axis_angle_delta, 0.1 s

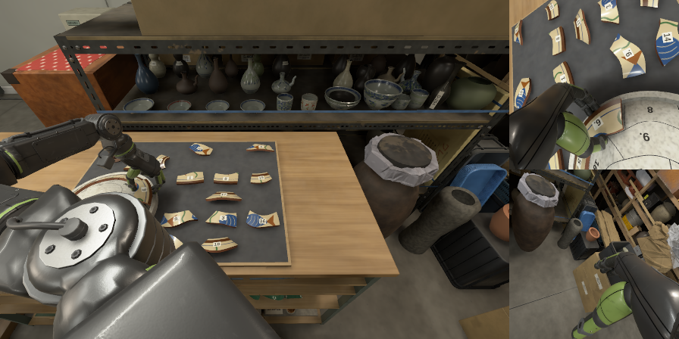R 331 -352 364, 0 0 -100, 100 0 0, 96, tips 15 -12 123, 21 106 124, 4 106 125, -13 107 122, -28 104 102. L 133 609 61, -35 15 -92, -82 43 38, 39, tips 15 -20 124, 24 -75 125, 6 -73 125, -10 -42 56, -22 -42 51. Base. Head 46 46. Camera 75 59 592, 49 50 -72, 71 -70 0

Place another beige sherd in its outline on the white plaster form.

right position: 0.0 0.0 0.0
left position: -0.1 0.1 -0.2; gripper: 2.4; thumb: 0.1 -1.1 -0.2; index: 0.0 0.6 -0.1; middle: 0.0 0.5 -0.1; ring: 0.0 0.0 0.0; little: 0.0 0.0 0.0
base: 0.0 0.0 0.0
head: -0.1 0.0
